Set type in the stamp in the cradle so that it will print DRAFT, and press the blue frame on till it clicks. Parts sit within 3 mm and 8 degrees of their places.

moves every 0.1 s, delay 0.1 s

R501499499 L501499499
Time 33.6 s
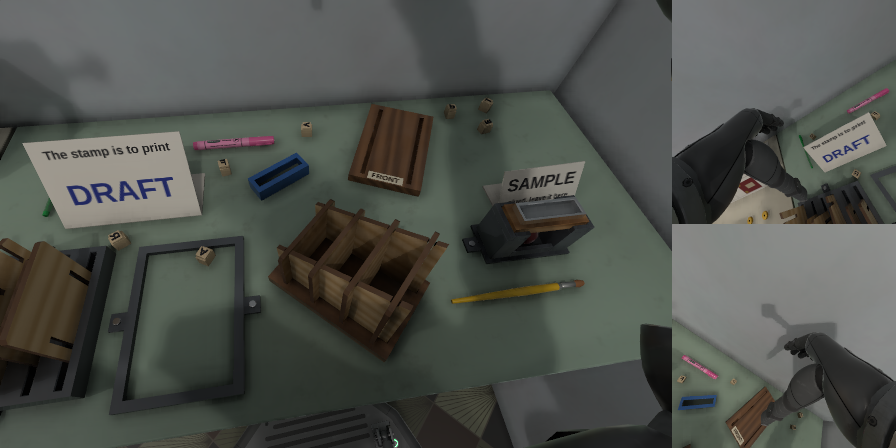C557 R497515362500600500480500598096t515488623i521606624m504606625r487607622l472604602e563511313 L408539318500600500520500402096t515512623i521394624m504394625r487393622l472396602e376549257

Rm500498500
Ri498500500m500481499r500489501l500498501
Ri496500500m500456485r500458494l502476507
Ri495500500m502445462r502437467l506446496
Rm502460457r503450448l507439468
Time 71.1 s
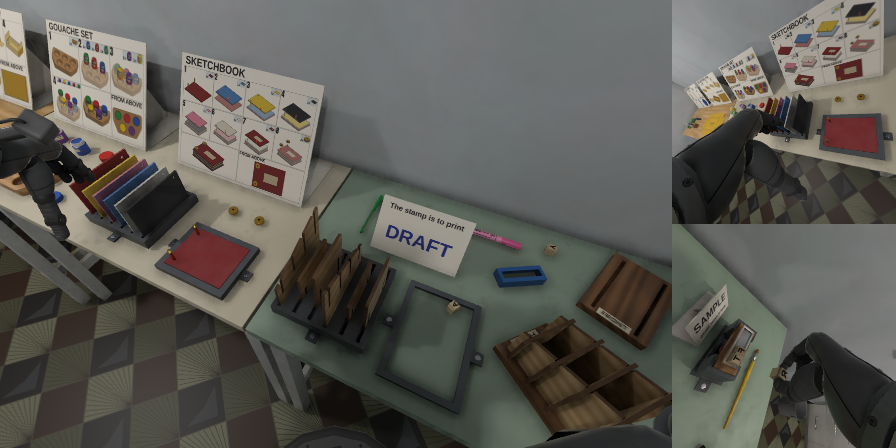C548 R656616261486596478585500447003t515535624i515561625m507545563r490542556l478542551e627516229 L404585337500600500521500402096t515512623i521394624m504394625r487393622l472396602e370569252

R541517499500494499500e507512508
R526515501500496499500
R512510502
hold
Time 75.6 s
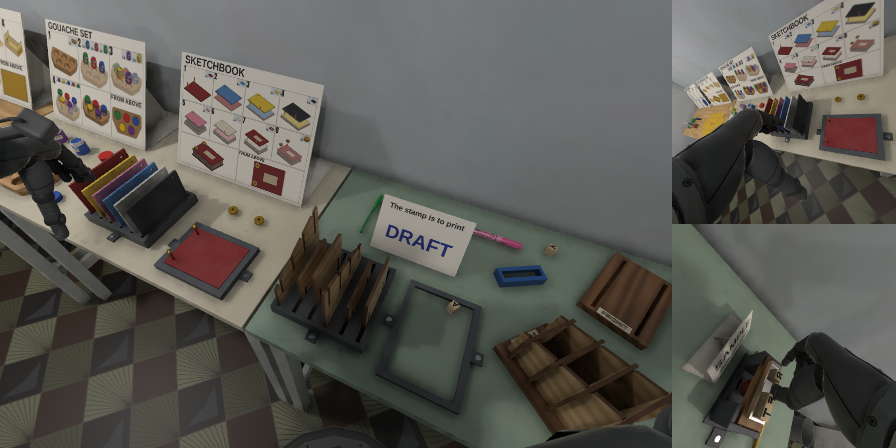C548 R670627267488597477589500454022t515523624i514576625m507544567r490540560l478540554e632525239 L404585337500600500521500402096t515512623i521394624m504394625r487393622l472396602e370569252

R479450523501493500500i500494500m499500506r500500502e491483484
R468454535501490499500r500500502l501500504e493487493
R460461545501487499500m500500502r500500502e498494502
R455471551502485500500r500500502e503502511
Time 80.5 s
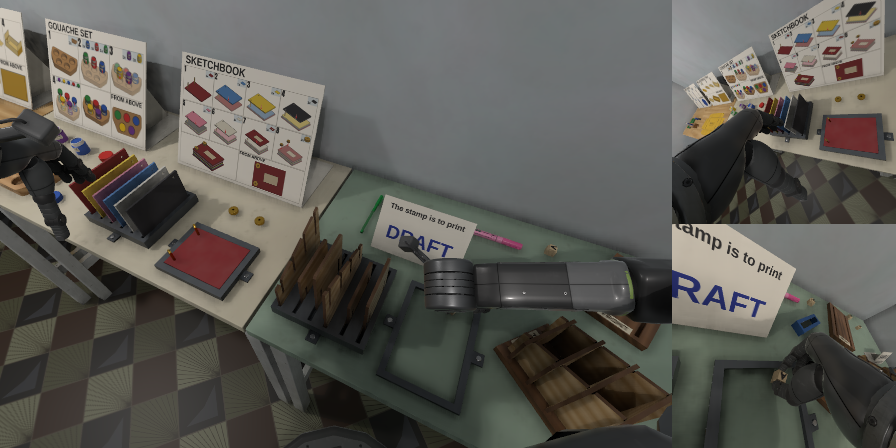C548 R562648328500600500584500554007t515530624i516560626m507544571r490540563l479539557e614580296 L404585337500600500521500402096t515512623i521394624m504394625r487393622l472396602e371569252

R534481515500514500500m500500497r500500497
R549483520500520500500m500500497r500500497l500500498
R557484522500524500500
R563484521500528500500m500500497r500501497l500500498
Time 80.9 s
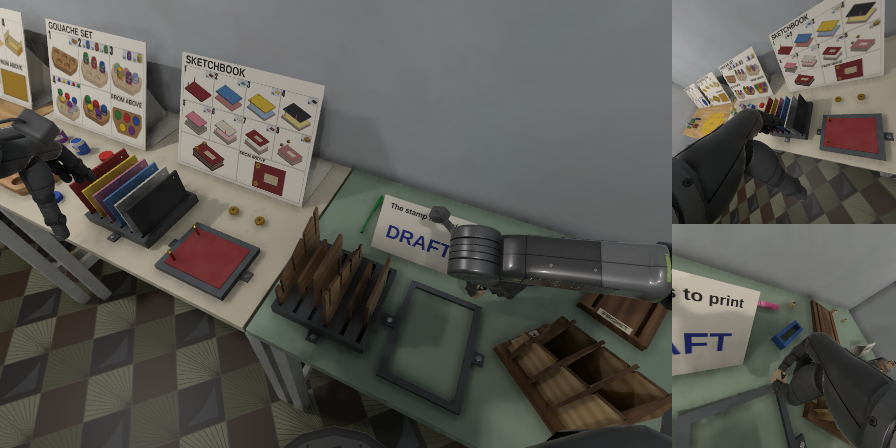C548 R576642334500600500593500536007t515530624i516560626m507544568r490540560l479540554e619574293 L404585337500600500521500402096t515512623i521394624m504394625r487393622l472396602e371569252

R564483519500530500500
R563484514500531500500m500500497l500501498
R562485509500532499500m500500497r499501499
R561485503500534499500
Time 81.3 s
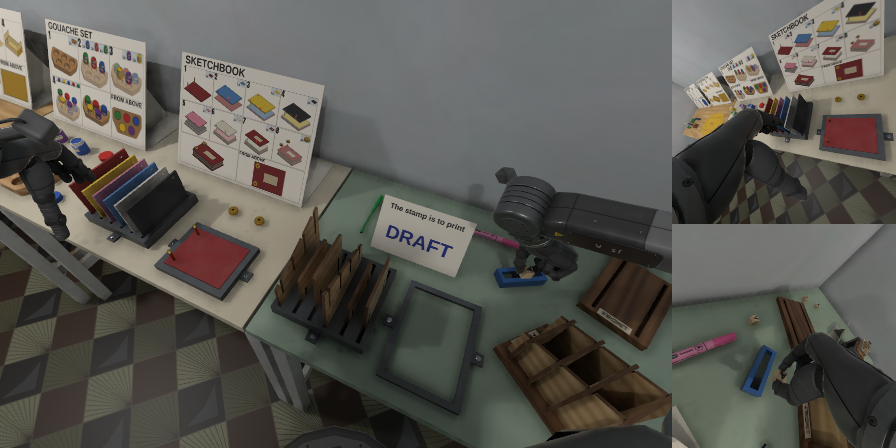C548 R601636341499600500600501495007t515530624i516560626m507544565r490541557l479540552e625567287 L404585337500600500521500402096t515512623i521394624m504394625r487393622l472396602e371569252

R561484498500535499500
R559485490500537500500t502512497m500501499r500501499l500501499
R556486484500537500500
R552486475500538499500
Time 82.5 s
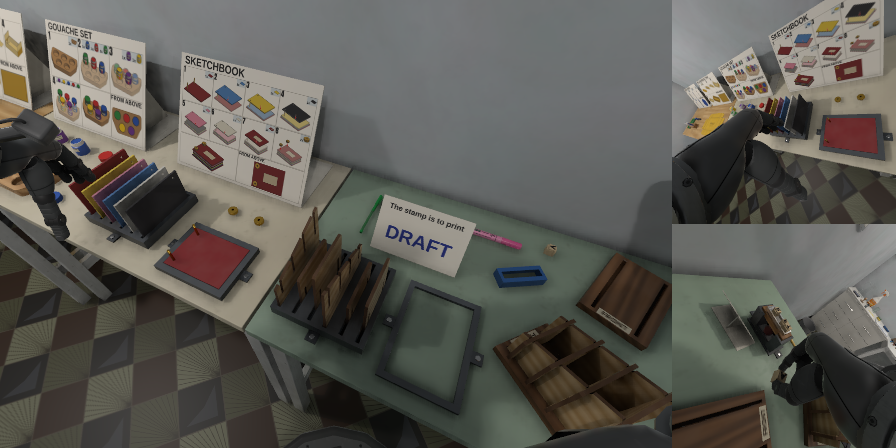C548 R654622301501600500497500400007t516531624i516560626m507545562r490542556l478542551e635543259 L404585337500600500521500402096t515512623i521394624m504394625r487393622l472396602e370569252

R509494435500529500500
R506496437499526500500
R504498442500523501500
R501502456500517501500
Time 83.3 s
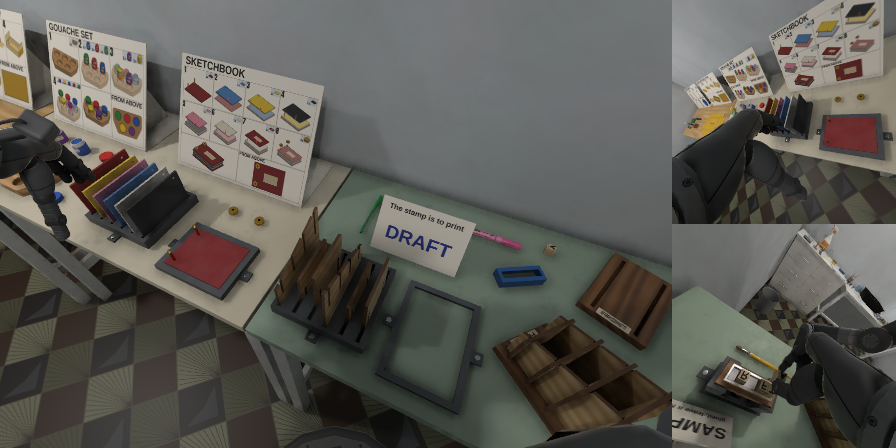C548 R658623268501600500452501412007t516531624i516560626m507545562r490542556l478542551e633529241 L404585337500600500521500402096t515512623i521394624m504394625r487393622l472396602e370569252

hold
hold
R508499501500498501500
R517499501500497501500
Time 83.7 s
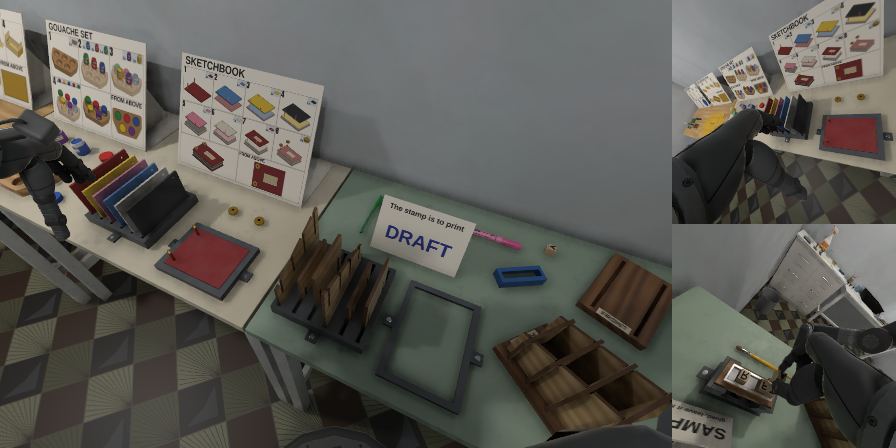C548 R659623268500600500453500412007t516531624i516560626m507545562r490542556l478542551e634529242 L404585337500600500521500402096t515512623i521394624m504394625r487393622l472396602e370569252

R522500501499496500500
R519501501499496499500
R511505502
R503509501
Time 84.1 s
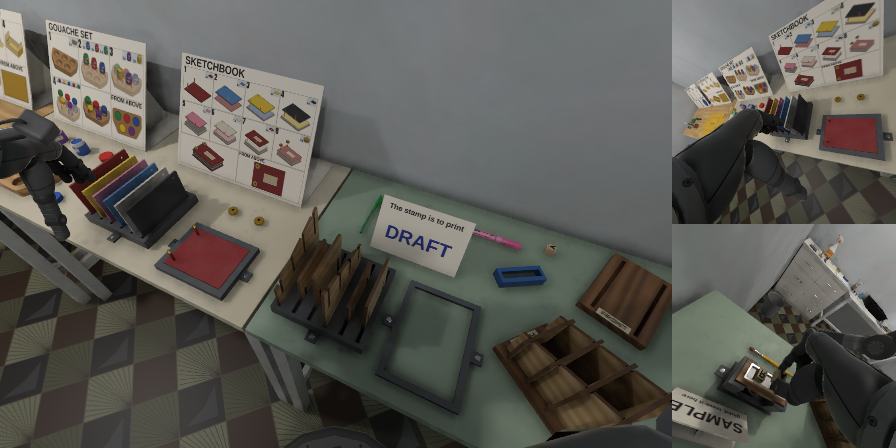C548 R666623268500600500457500410007t516531624i516560626m507545562r490542556l478542551e634532245 L404585337500600500521500402096t515512623i521394624m504394625r487393622l472396602e370569252

R498511501
R497511501
R497509501
R498508501
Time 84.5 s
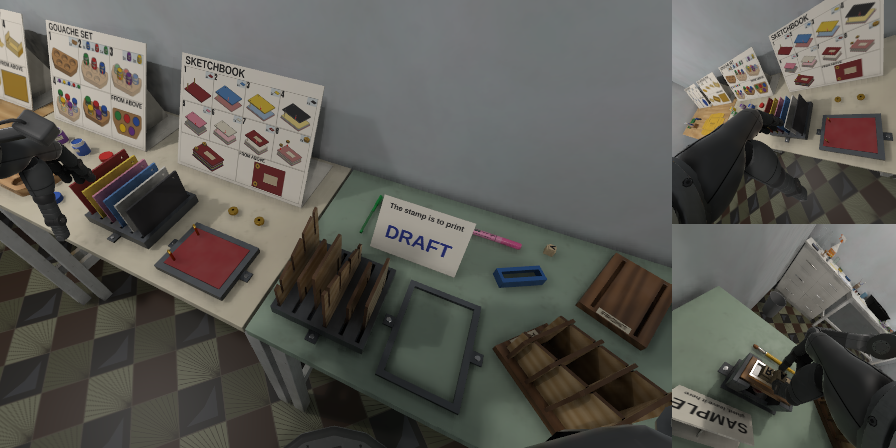C548 R666628269500600500457500410007t516531624i516560626m507545562r490542556l478542551e635534247 L404585337500600500521500402096t515512623i521394624m504394625r487393622l472396602e370569252

R498506501
R497506501
hold
R497501501
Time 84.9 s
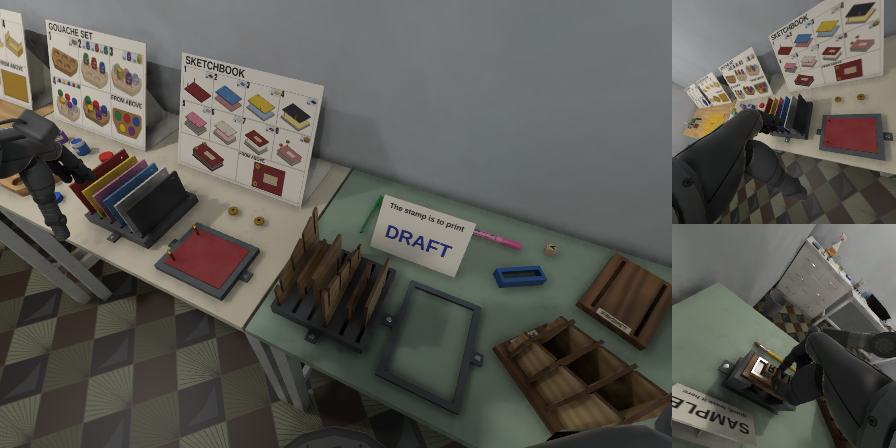C548 R665631269500600500457500410008t516530624i516560625m507545562r490542556l478542551e635535248 L404585337500600500521500402096t515512623i521394624m504394625r487393622l472396602e370569252

hold
hold
R499499500500500500500
hold
hold
hold
R499499500
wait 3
Rt500509498i501493498
Rt500502499i500498499
Rt500499500i500501500
Rt500499500i500501500
Rt500498500i500502500
Rt500498500i500503500
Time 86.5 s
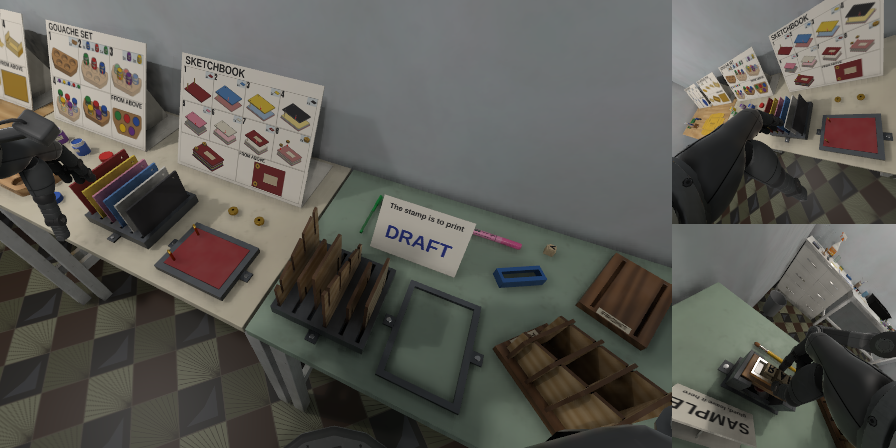C548 R665631269500600500457500410011t516528625i516562626m507545562r490542556l478542551e635535248 L404585337500600500521500402096t515512623i521394624m504394625r487393622l472396602e370569252

Rt500496500i500506500m500500502r500499502l500499501
R499498501i499505500m500499505r500499504l500498504
Rt499499500m499500507l500499503
Rt499501500m499500506r500499506l501499505
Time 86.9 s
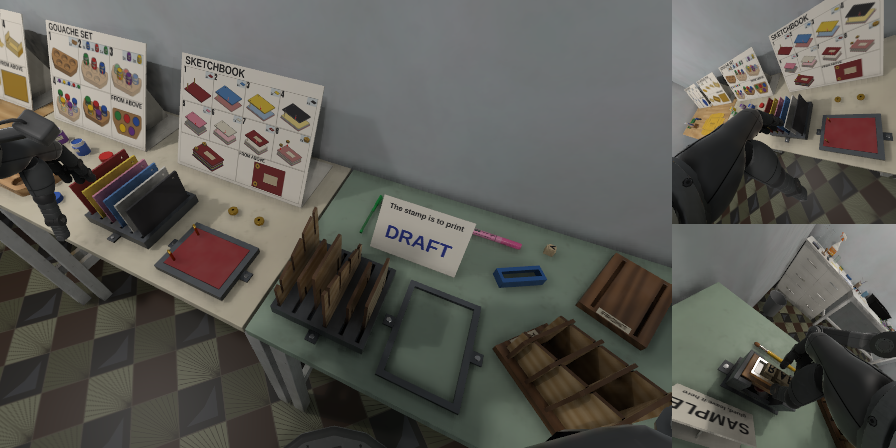C548 R665631269500600500457500410017t516525625i515568625m507544567r490541559l478540554e635535248 L404585337500600500521500402096t515512623i521394624m504394625r487393622l472396602e370569252

R499496500t499498500i500503500r500499505
R498487501m500500502r500499505l500500503
R495476504500500501500m500500502r500500502l500500502
R488467511500502501500m500500502r500500502l500500502
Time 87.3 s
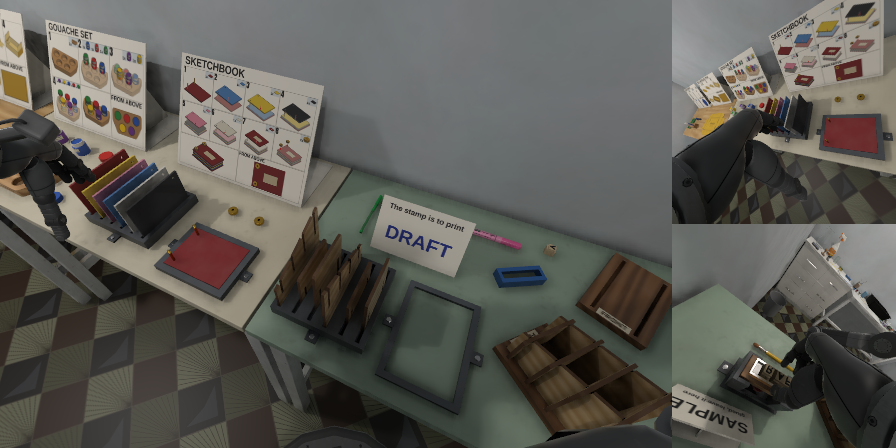C548 R665628269501600500457500410020t515523625i515571626m506544571r490540565l478540557e635534247 L404585337500600500521500402096t515512623i521394624m504394625r487393622l472396602e370569252

R480465521501505501500m500500502r500500501
R468468534501508501500m500500502
R460473543501511501500l501499501
R454480549501512502500m500499501
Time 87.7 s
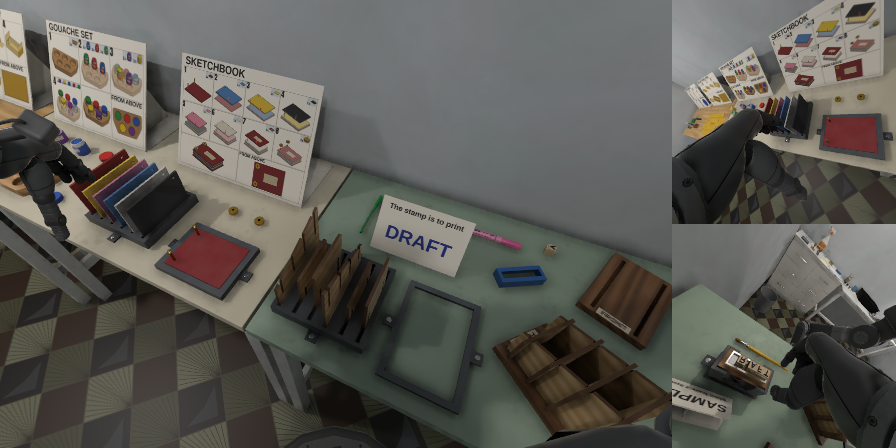C548 R654614281499600501449500414020t515523625i515571626m506544573r490540566l478539559e634530245 L404585337500600500521500402096t515512623i521394624m504394625r487393622l472396602e370569252

R452485551501513502500m500499501e504516514
R451490553501513502500
R451493553501513502500
R451495551501513502500
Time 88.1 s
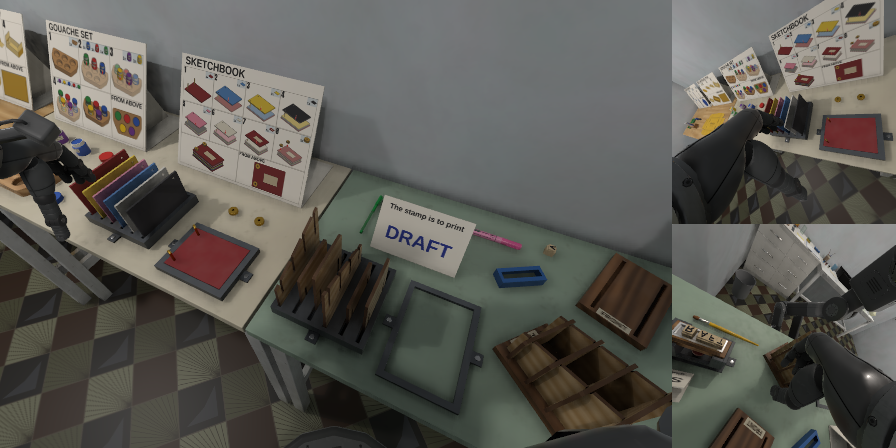C548 R636610301497600502435500424020t515523625i515571626m506543574r490540566l479539560e635537252 L404586337500600500521500402096t515512623i521394624m504394625r487393622l472396602e370569252

R450497552502514502500
R450499552502514502500
R451501551502513502500
R451502552503513502500
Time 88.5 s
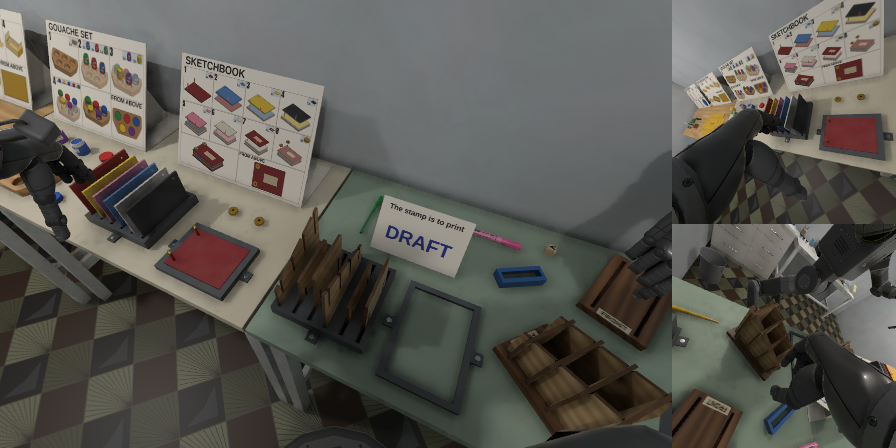C548 R619609319496600504423500436020t515523625i515571626m506543574r490540566l479539560e635543261 L404586337500600500521500402096t515512623i521394624m504394625r487393622l472396602e370569252

R451503552503513501500
R452505551502513501500
R451506551502513501500
R452507550503513501500
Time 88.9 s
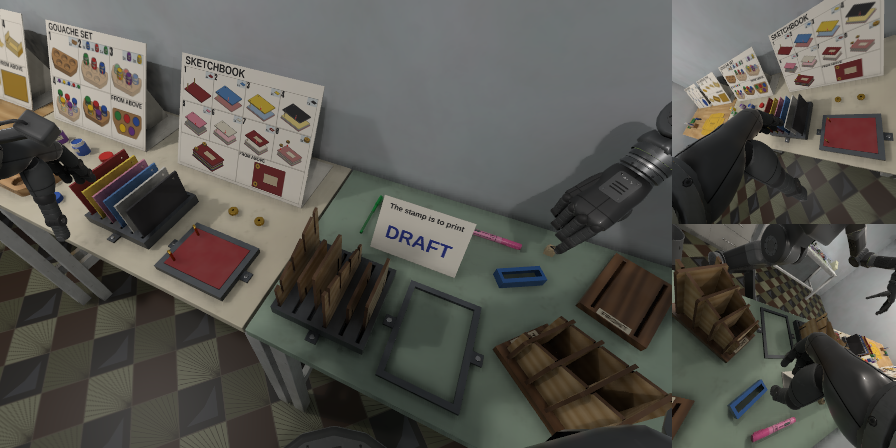C548 R597611342495600508412499452020t515523625i515571626m506543574r490540566l479539560e630558279 L404586337500600500521500402096t515512623i521394624m504394625r487393622l472396602e370569252

R452509550503514501500
R453511550503514500500e475519539
R451512551503513500500e471516540
R452513550503513500500
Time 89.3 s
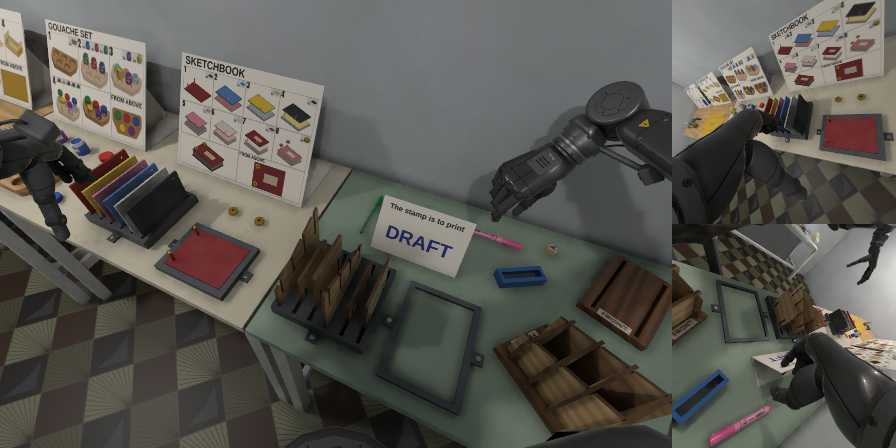C548 R581615360496599511406500467020t515523625i515571626m506543574r490540566l479539560e623564290 L404586337500600500521500402096t515512623i521394624m504394625r487393622l472396602e370569252

R453516549503513500500
R454519549503513500500
R455521548504512500500
R456526547504512500500
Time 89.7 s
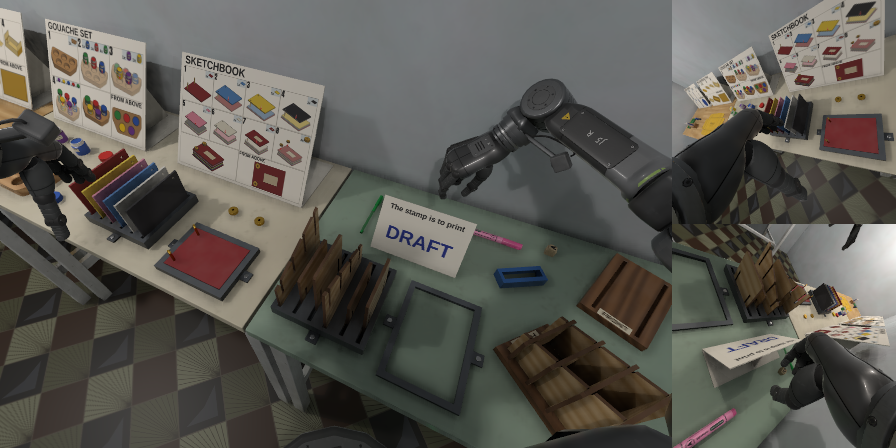C548 R560622382497599514401499486020t515523625i515571626m506543574r490540566l479539560e605571308 L404586337500600500521500402096t515512623i521394624m504394625r487393622l472396602e371569251

R458530545503512499500
R463535539503511499500
R470537532503508499500
R483533519502505499500
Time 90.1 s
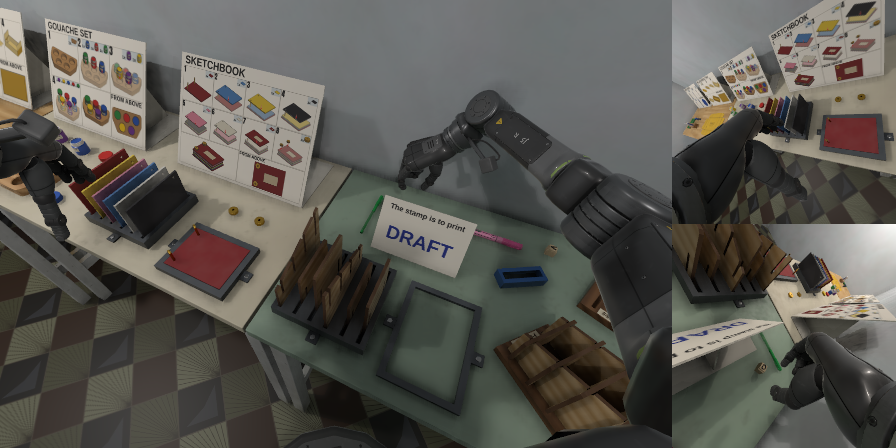C548 R545635398499599517400499500020t515523625i515571626m506543574r490540566l479539560e584576319 L404586336500600500521500402096t515512623i521394624m504394625r487393622l472396602e371569251

R493525509
R500514502
R501505500
hold
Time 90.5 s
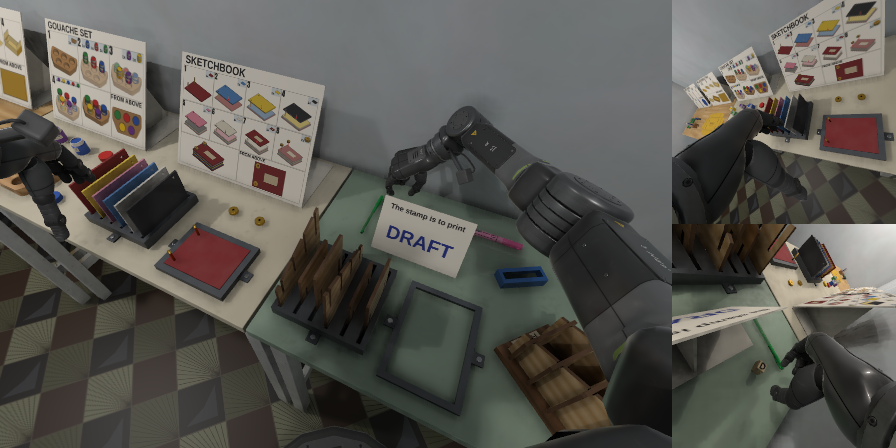C548 R543642400500598517400500502020t515523625i515571626m506543574r490540566l479539560e577578321 L404586336500600500521500402096t515512623i521394624m504394625r487393622l472396602e371569251

R502500499501501500500
hold
R501499499
hold
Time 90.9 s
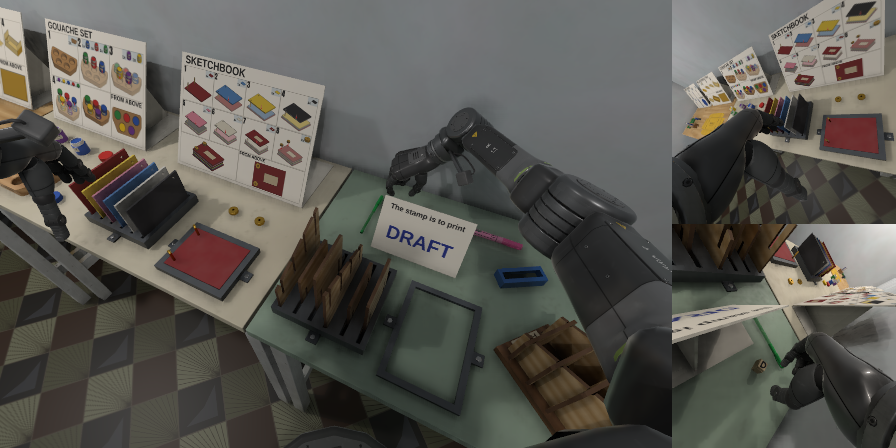C548 R543642400501598518400500503020t515523625i515571626m506543574r490540566l479539560e578578320 L404586336500600500521500402096t515512623i521394624m504394625r487393622l472396602e371569251

hold
hold
R502498498
R502498497
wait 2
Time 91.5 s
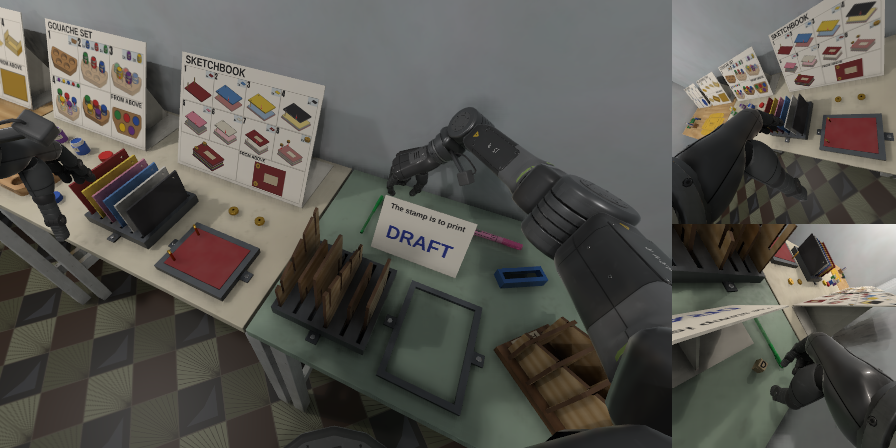C548 R543642400500598518400500503020t515523625i515571626m506543574r490540566l479539560e579578320 L404586336500600500521500402096t515512623i521394624m504394625r487393622l472396602e371569251

hold
R497501493t500502500i500498500
R493504487t500507499i500494499m500500499r500500499l500501499
R493510485t500502500i500498500m500501500r500501500l500501500
R495514488r500501500
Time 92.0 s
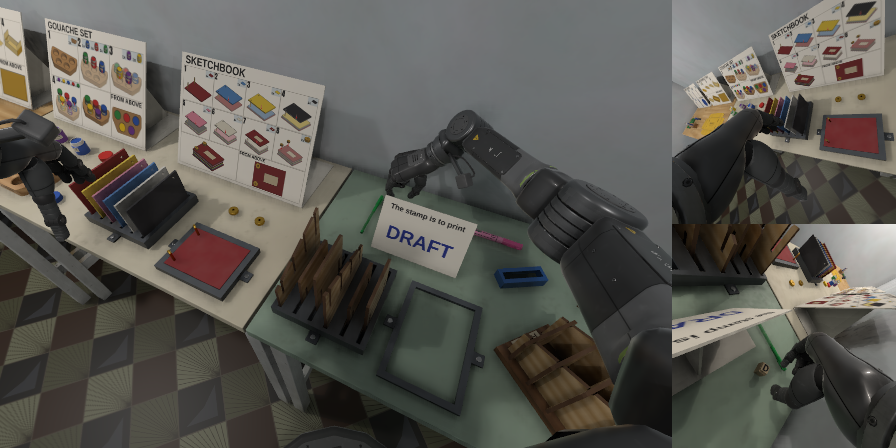C548 R542643398501598518400500503016t515525624i515569625m506543574r490540566l479539560e582579318 L404586336500600500521500402096t515512623i521394624m504394625r487393622l472396602e371569251

R497517492m500500501r500500501
R498517496t500502500i500497500l500499500
R499512498t500505500i500495500
Rt500506500i500495500
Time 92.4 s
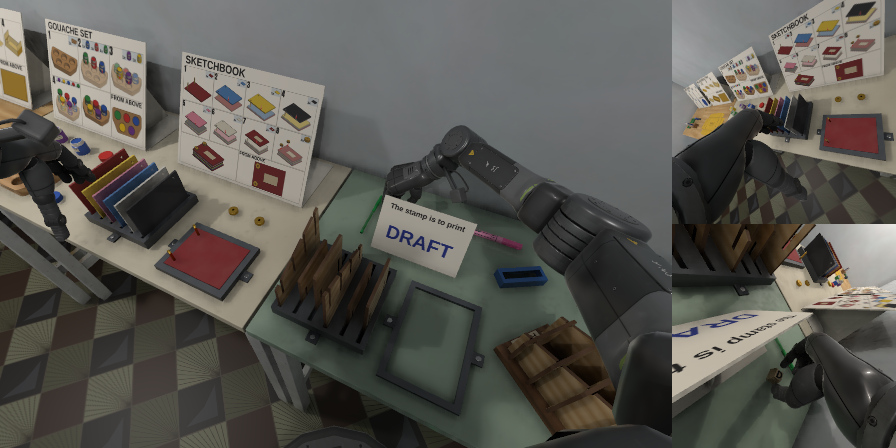C548 R540650395501598518400500503014t515526624i515567626m506543574r490540567l479539560e582583317 L404586336500600500521500402096t515512623i521394624m504394625r487393622l472396602e371569251

Rt500505500i500495500r500500499
Rt500504500i500494500
R501499499t500501499i500498499
Rt501506498i501494498m500500499r500500499l500500499
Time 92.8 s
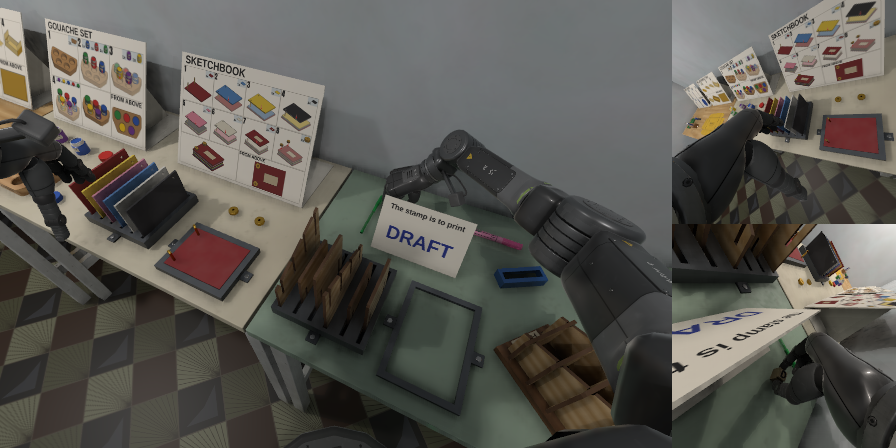C548 R540651395500598518400500503008t515531625i515563626m506543574r490540566l479539560e582583317 L404586336500600500521500402096t515512623i521394624m504394625r487393622l472396602e371569251

Rt501510497i502491497m500500497r500500497l501500498
Rt501512497i502489497l501500497
Rm500500497r500500497
R501492499m500500497r500500497l501500497
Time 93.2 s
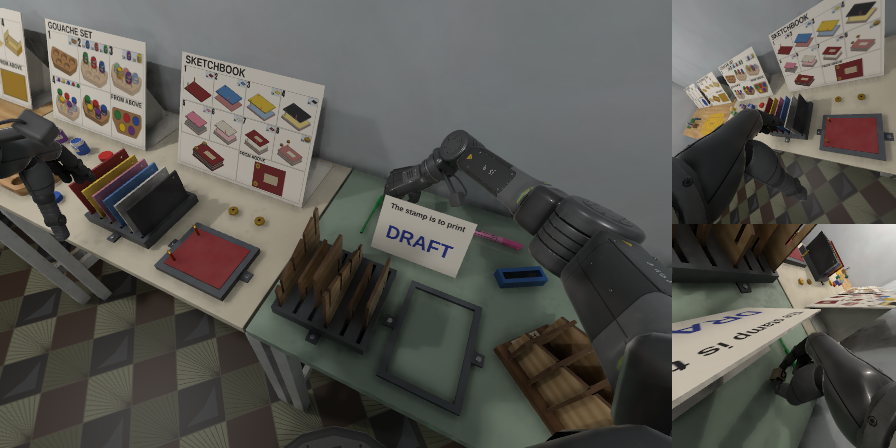C548 R540651395501598518400500503006t515532624i516562625m506543572r490540563l479539557e582583317 L404586336500600500521500402096t515512623i521394624m504394625r487393622l472396602e371569251

R502481498m500500497r500500497
R507466495500499500500m500500497r500500497l500501498
R516456489500497500500m500500497r500500497l500500498
R529452482500495500500
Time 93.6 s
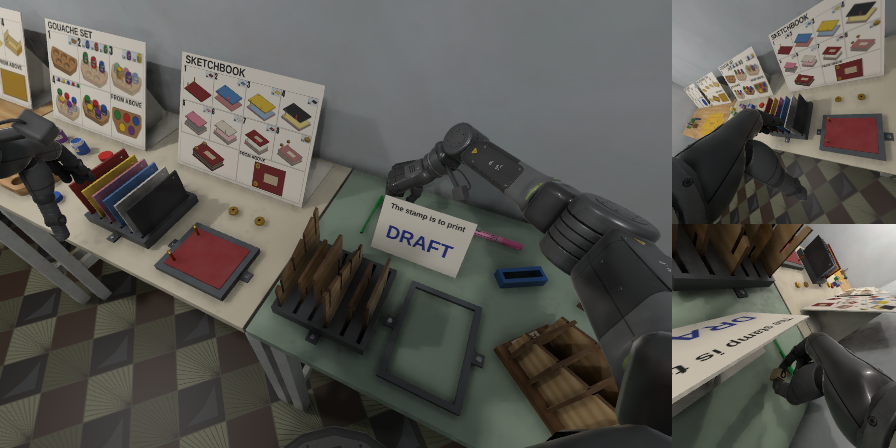C548 R542642394501598518400500502006t515532624i516562625m506544568r491540560l479539554e590579315 L404586336500600500521500402096t515512623i521394624m504394625r487393622l472396602e371569251

R540455474500492500500m500500497r500501498l500501498
R548461469500490500500
R553468465499489501500m500500497
R555475461499489501500m500501498r499501499l500501499
